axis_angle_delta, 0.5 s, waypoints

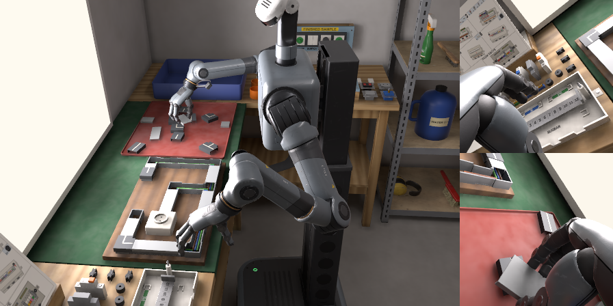R 443 -407 894, 1 0 -100, 84 54 1, 35, tips 17 16 123, 25 67 125, 6 67 124, -14 43 57. L 298 504 1024, 0 0 -100, -100 0 0, 96, tips 17 13 122, 29 -106 123, 6 -107 125, -18 -107 121. Base. Camera 216 1361 1839, 1 -84 -54, -100 1 -4

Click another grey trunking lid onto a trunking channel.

right position: -2.0 14.5 -0.4; rotation: -0.01 0.00 1.00 37.3; gripper: 2.0; thumb: 0.3 3.5 -1.0; index: -0.1 -1.7 -0.6; middle: 0.0 -1.7 -0.7; ring: 0.0 0.0 0.0
left position: 0.0 0.0 0.0
base: 0.0 0.0 0.0
